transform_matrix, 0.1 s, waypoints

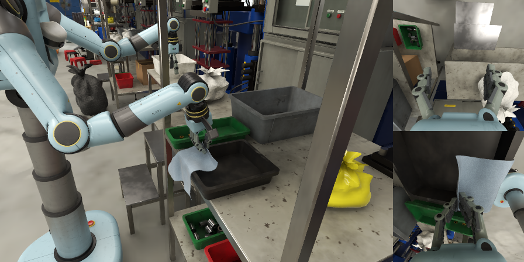R 520 -385 74, 25 18 -95, -96 -6 -27, 3. L 615 241 166, 0 0 -100, 0 100 0, 104. Camera 226 -1023 497, 34 82 -46, 93 -38 1
right matrix: 0.103 -0.962 0.251 0.520 -0.982 -0.058 0.179 -0.385 -0.158 -0.265 -0.951 0.074; gripper: 0.003
left matrix: -1.000 0.001 -0.001 0.615 0.001 1.000 0.001 0.241 0.001 0.001 -1.000 0.166; gripper: 0.104

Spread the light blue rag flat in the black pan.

right matrix: 0.103 -0.962 0.252 0.523 -0.982 -0.058 0.179 -0.389 -0.158 -0.266 -0.951 0.074; gripper: 0.000
